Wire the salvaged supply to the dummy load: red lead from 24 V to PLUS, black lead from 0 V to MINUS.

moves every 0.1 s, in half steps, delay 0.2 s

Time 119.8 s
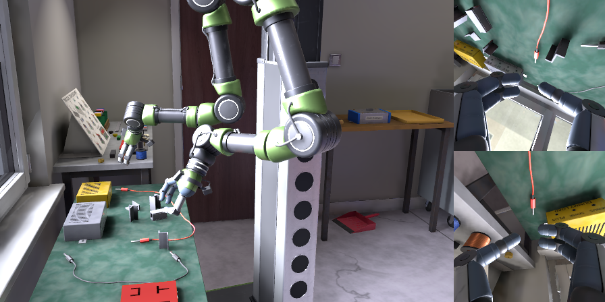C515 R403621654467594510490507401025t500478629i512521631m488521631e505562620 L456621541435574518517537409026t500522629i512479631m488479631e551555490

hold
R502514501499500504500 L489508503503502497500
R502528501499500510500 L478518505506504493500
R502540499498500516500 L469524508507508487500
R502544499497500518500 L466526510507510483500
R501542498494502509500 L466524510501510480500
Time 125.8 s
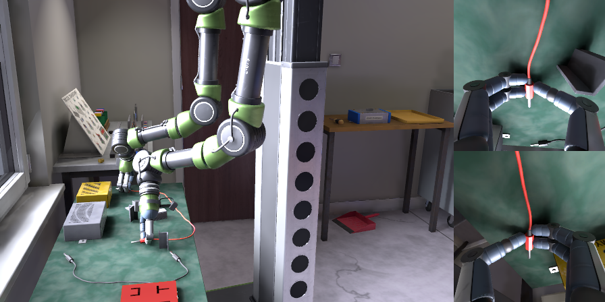C515 R403651654491600501487500401008t500486629i512511631m488512631e484564623 L442652545491600498525500403008t500514629i512490630m488488631e512563524

Rt500516490i500489493m500487493 Lt500484490i500510493m500514493
Rt500520485i500485490m500483490 Lt500480485i500515490m500517490
hold
R504496501 L502496499
R506484502t500517488 L501484498t500485489i500515491
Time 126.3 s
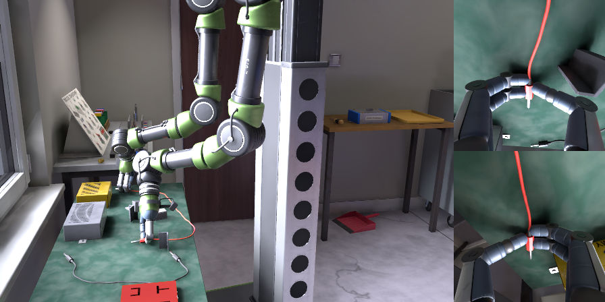C515 R403652653491600501487500401004t500489627i512509630m488511630e484564623 L442652546491600498525500403004t500511627i512491629m488489630e512563524

R512468501 L498466501t500485490
R516454500498494499500 L487444511506502502500
R519444497496488499500 L473430524514504502500
R522446487494480498500 L451442543524508502500
R524454473495472497500 L432464561530512504500
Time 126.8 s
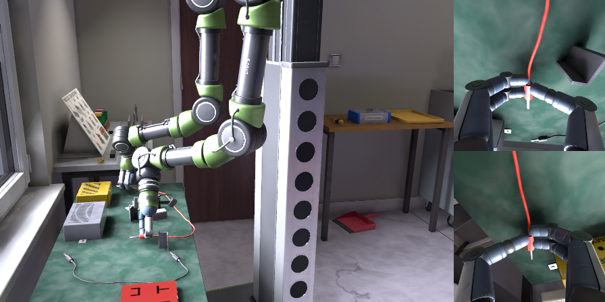C515 R404648654491600501488500401002t500491626i512508629m488511631e487564623 L441648546491600498525501403003t500509625i512490630m488488631e513564523

R522472456493468496500 L419484574534514505500
R518490449493466496500 L415498579535514507500
R509512451490466497500 L424514575537514508500
R499530458490468497500 L437530566535512507500
R489538472492472500500 L456536550531510506500
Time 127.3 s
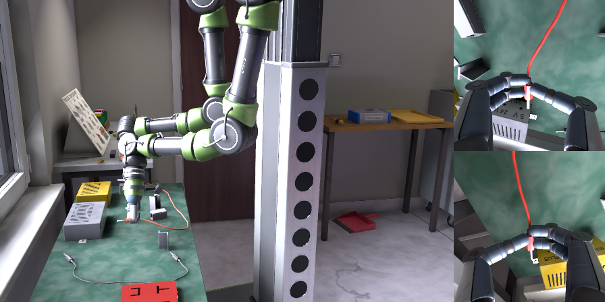C515 R408640648494600495506496400002t500491626i512508629m488511631e496563621 L428640558489598519517520404003t500509625i512490630m488488631e506562526

R486538484494480500500 L470534536523506506500
R487526493496488501500 L484522521
hold
hold
hold
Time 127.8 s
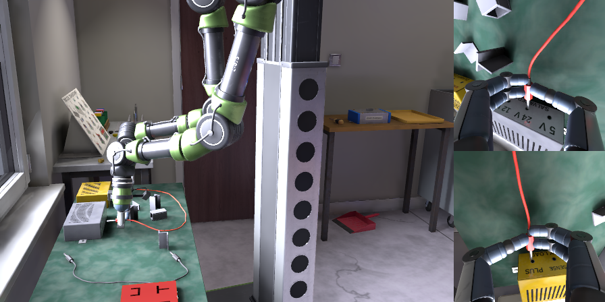C515 R406647642497599489524490403002t500491626i512508629m488511631e494564622 L418646569488592538510540409003t500509625i512490630m488488631e498560529

hold
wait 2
R499498496501502498500 L498502499501502498500
R498498493501506496500 L494504498501504496500
R494500492 L490504499
R491500494 L488502497
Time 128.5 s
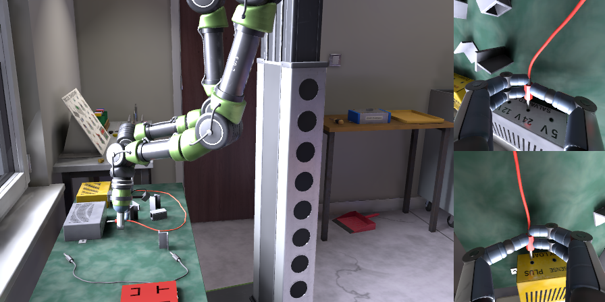C515 R406647642497599489524490403002t500491626i512508629m488511631e494564622 L418647570488591539509540409003t500509625i512490630m488488631e497560530

R488500497 L486500496
R486498496 L485498496
R486498496 L483498495
R485498496 L483498495
R485498496
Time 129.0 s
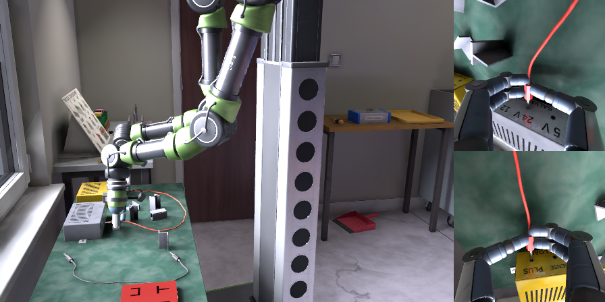C515 R403648641498599489522490403002t500491626i512508629m488511631e491564622 L415648569489591540509540409003t500509625i512491630m488488631e494559531

R483496495 L492498498
hold
R494498498
hold
hold
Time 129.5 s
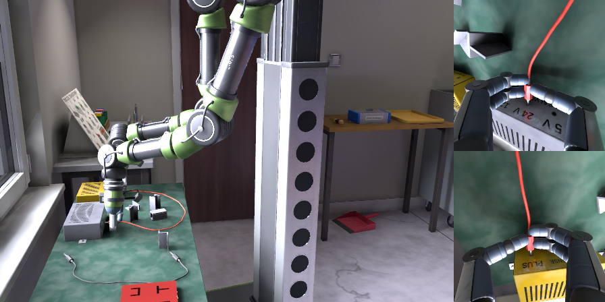C515 R400647640498599489522490403002t500491626i512508629m488511631e488564623 L413648569490591539509540409003t500509625i512491630m488488631e491558531

hold
R498498499 L496498499
R496498499 L490498497
R494498498 L485496496
R492498498 L479496494
R486498496 L477496494
R483496495 L474496495
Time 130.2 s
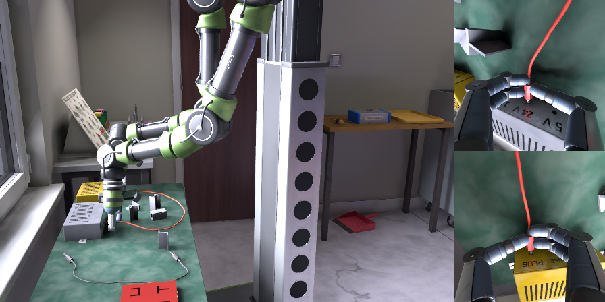C515 R400647640498599489522490403002t500491626i512508629m488511631e487564623 L412648569490591539509540409003t500509625i512491630m488488631e490558531

R476496496 L474494495
R474496495 L477494494
R476496496
R480496497 L485494496
R482496497
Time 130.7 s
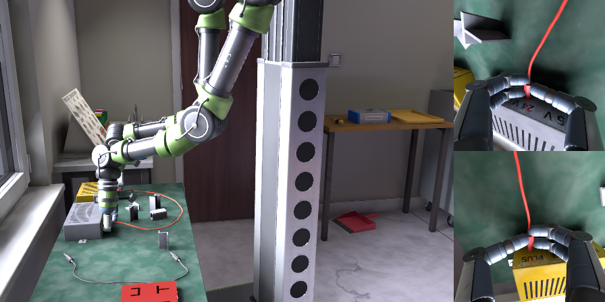C515 R397647640498599489521490403002t500491626i512508629m488511631e484564623 L409648568490591539509540409003t500509625i512491630m488488631e486556532

R482496497
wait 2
R492496500 L494498498
R500498500 L502500501
R504498501 L506500502
R508498502 L508500502
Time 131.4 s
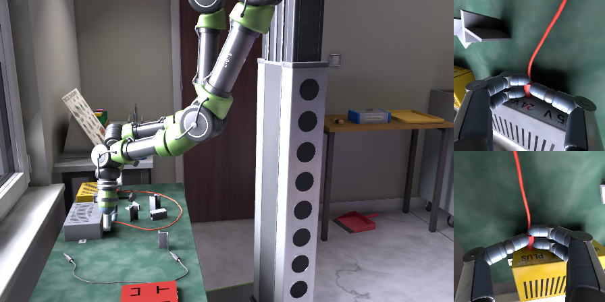C515 R397647639499599489521490403002t500491626i512508629m488511631e483564623 L408647568490591539509540409003t500509625i512491630m488488631e486556532

hold
hold
hold
R506484502t500515489 L507486496
R505466503500502500500t500509494i500492495m500489493 L509468490t500491494i500509494m500512492
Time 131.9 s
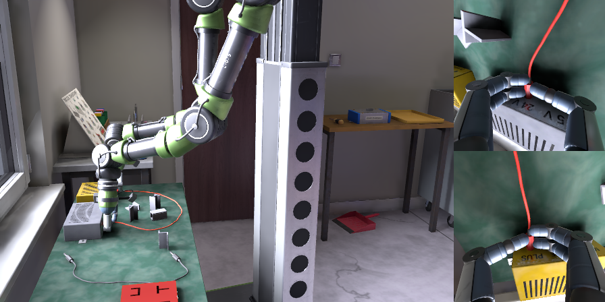C515 R397647639498599489522490403002t500491626i512508629m488511631e484564623 L409647568489591539509540409002t500509625i512491630m488488631e487557532

R507434504498506506500t500497500i500503499m500500497 L509444488501506504500t500503500i500497498m500500497
R511406499494510513500t500488503i500511500m500508499 L507420487500512506500t500511503i500489500m500491499
R524406471490516522500t500485505i500514502m500512501 L507412481501518511500t500515505i500486503m500487502
R538426442485522527500 L503416472501522513500
R548452413482526528500 L504430452500524515500i500495501
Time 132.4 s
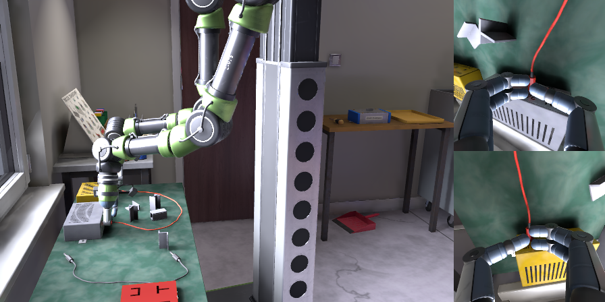C515 R397639640495599488519489402005t500488626i512511629m488511629e488564623 L410640567489591540506541409006t500512626i512489628m488489628e492559530

R556472397480530528500t500498501 L505444435502526517500
R563486388482528530500 L508456422502526517500
R567492385480524536500 L510460416502526517500
R568492383478522538500 L510462414500526516500
R566494385474522535500 L508464415500526516500
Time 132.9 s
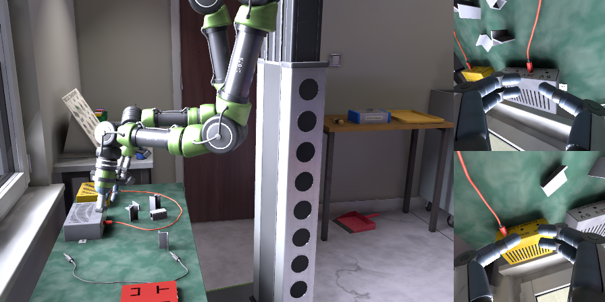C515 R406629623473594480504481402025t500478629i512520630m488521630e507561625 L410626557487589543486541410026t500522629i512479631m488479630e502562524

R566494385471524525500 L508464415500526516500
R563494386469524517500 L508466415500526516500
R563494386465524505500 L508464415499526518500
R563496386464524497500 L508466413499526518500
R565498387464524486500 L508464413499526518500
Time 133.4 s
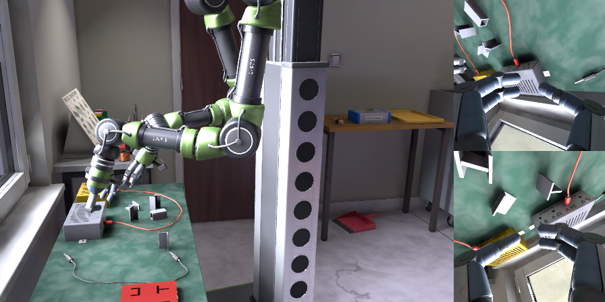C515 R419627600450582472494464407026t500478630i512521630m488521630e517556643 L412619540485588546465539415026t500522629i512479631m488479630e512564519

R567500385464522480500 L508464413499526518500
R569504386467520477500 L508464415499526518500
R571506388468520473500 L508464415499524518500
R573508389475522471500 L508464415497524518500
R573508389481524468500 L508464415497524518500
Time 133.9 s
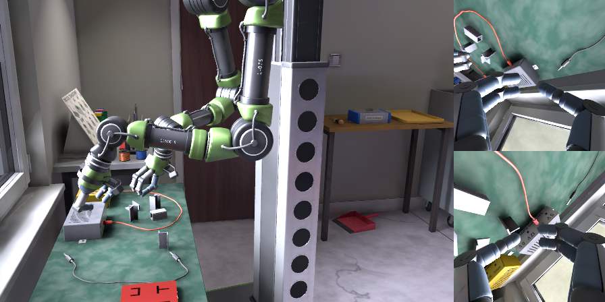C515 R432627577449577462475445421026t500478630i512521630m488521630e507557651 L413612522483586549445533423026t500522629i512479631m488479630e518564518

R573508387491526464500 L508464413497526518500
R573508387501528463500 L508464413499526520500
R573508387510526461500 L508464415499524520500
R574508385518524461500 L509466420499524520500
R572506384522522462500 L508472432498522516500
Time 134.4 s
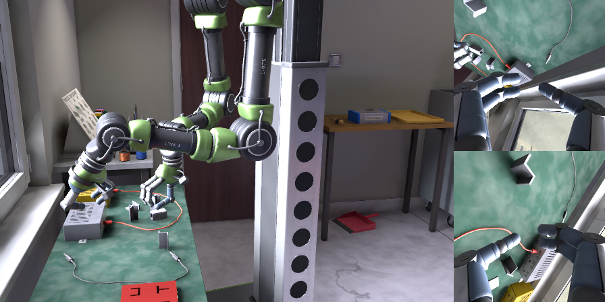C515 R446629554459582461450444434026t500478630i512521630m488521630e494561643 L414604505481584551429524434026t500522629i512479631m488479630e518564517

R572506384526522465500 L506478446498518514500
R569510386527520468500 L505484466
R566520391529520468500
R552540406531518469500 L503496497499502502500
R535558429534516472500
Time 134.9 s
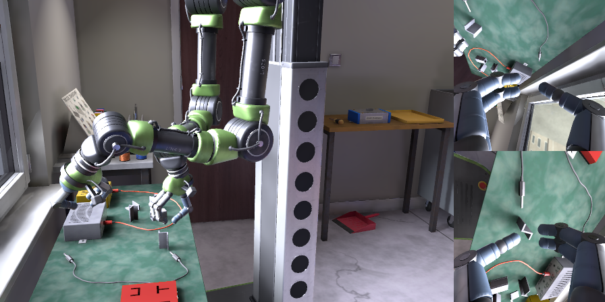C515 R461631532476595481428469438026t500478630i512521630m488521630e483564615 L415599491479582554418515445026t500522629i512479631m488479630e515564515

R519560453531512477500
R509550473525510484500
R505530489515506490500
R502514499
hold
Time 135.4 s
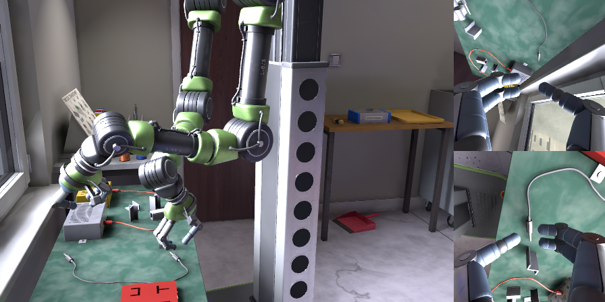C515 R469641517492600504418496443026t500478630i512521630m488521630e477555584 L416599490479582554417514445026t500522629i512479631m488479630e515564515

hold
hold
hold
hold
hold
hold
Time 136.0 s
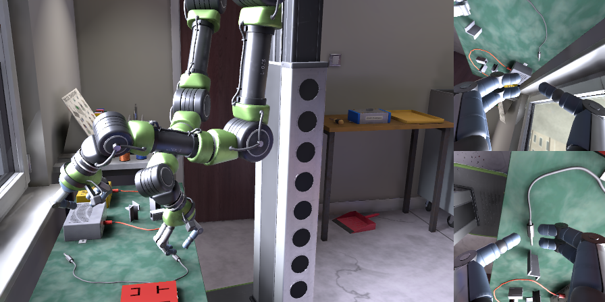C515 R469643517495600508417500444026t500478630i512521630m488521630e475553580 L416599490479582554417514445026t500522629i512479631m488479630e515564515

R501500504 L501496504
hold
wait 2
R499512504500502500500
R498526506
R498536506
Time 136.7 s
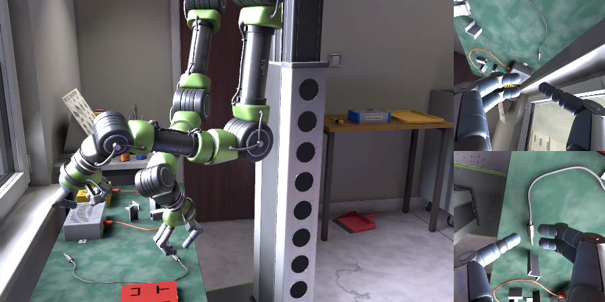C515 R469643517495600507417500444026t500478630i512521630m488521630e475553580 L416599491479582554417514445026t500522629i512479631m488479630e515564515

R499538502
R499532502
R499524502
R499514502
R501506502
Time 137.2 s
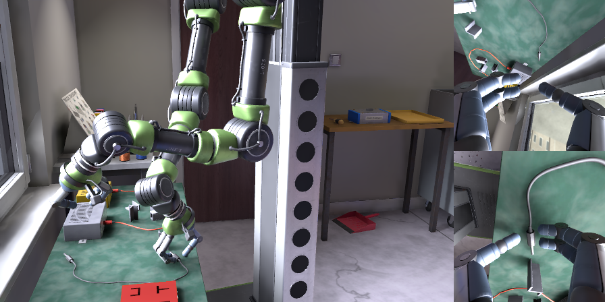C515 R469650517495600508417500444026t500478630i512521630m488521630e474551576 L416599491479582554417514445026t500522629i512479631m488479630e515564515

hold
hold
R502502501t500504500i500495500m500495500
hold
Rt500504500i500495500
Rt500504500i500495500m500495500
